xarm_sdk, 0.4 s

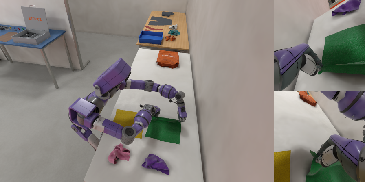R 431 240 858, -2 7 -100, 33 94 6, 0, tips 15 41 123, 21 55 126, 3 55 125, -12 49 122. L 652 281 858, -2 7 -100, -64 77 6, 0, tips 11 -47 121, 19 -54 125, 3 -55 125, -12 -49 122. Base. Camera 659 -687 1956, -30 69 -66, 91 41 2
right.set_servo_cartesian([430.6, 239.8, 857.6, 176.4, -2.6, 160.7])
right.set_gripper_position(0)
right.move_thumb(14.6, 40.9, 123.2)
right.move_index(20.6, 54.7, 125.6)
right.move_middle(3.3, 54.7, 125.1)
right.move_ring(-12.3, 48.5, 121.8)
left.set_servo_cartesian([651.7, 280.5, 857.8, 176.4, 1.8, -140.4])
left.set_gripper_position(0)
left.move_thumb(11.0, -47.2, 120.9)
left.move_index(19.1, -54.0, 125.0)
left.move_middle(3.1, -54.9, 125.0)
left.move_ring(-12.3, -49.3, 121.7)
base.move(0.0, 0.0, 0.0)

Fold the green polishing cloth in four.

right.set_servo_cartesian([435.1, 211.0, 879.0, 173.7, -4.8, 159.1])
right.move_thumb(19.5, 73.9, 106.2)
right.move_index(19.5, 33.8, 115.4)
right.move_middle(4.4, 43.9, 119.9)
right.move_ring(-12.3, 48.6, 121.8)
left.set_servo_cartesian([655.7, 249.1, 879.6, 173.3, 3.6, -139.5])
left.move_thumb(19.5, -71.9, 107.0)
left.move_index(20.0, -34.7, 115.8)
left.move_middle(4.9, -44.3, 119.7)
left.move_ring(-12.3, -49.2, 121.7)
base.move(0.0, 0.1, 0.0)
